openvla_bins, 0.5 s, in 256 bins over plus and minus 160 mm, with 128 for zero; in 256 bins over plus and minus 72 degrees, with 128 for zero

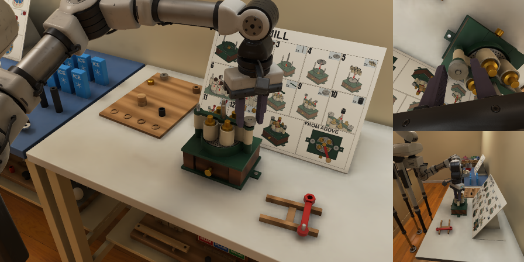R 116 -26 848, 1 80 60, -96 17 -21, 35. Base. Camera 645, -1 -80 -60

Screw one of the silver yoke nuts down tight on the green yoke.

128 128 128 127 86 96 80 128 128 128
